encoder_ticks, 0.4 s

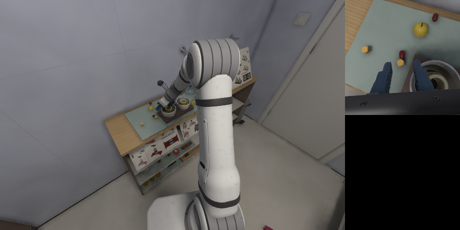R joints -2 28 108 -125 -33 -95, 644 117 924, 35 46 -82, 79 -61 -1, 34. Torso joints 437. Camera 4 137 1472, 71 -11 -70, -16 -99 0
2030,2364,3273,627,1667,971,34,437

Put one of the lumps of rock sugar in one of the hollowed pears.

2016,2415,3245,640,1564,794,34,437
